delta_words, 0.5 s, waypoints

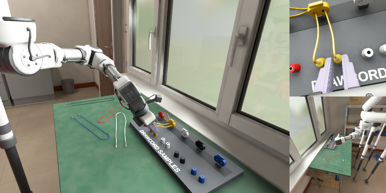R 52 399 616, 46 85 25, 48 0 -88, 16. Base. Camera 452, 1 37 93, 100 -3 0

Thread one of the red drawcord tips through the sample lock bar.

R left 5 up 50 near 2 tipnear 6 tipleft 10
